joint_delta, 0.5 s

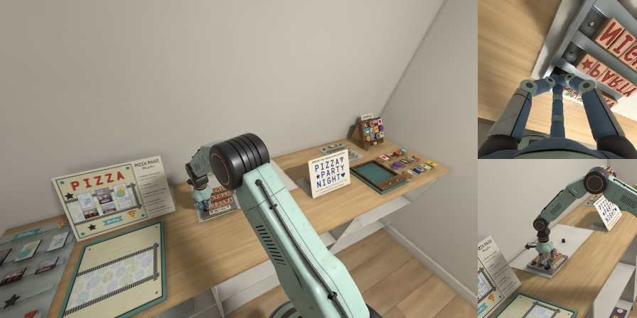R joints -15 47 83 -1 45 107, 561 153 56, 1 1 -100, -3 -100 -1, 0, tips 0 -4 146, 5 5 146, -6 4 146. Torso joints 311. Base. Camera 48 177 737, 73 -30 -62, -38 -93 0

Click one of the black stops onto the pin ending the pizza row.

R502487502501512498500t500497496i497496494m503497494
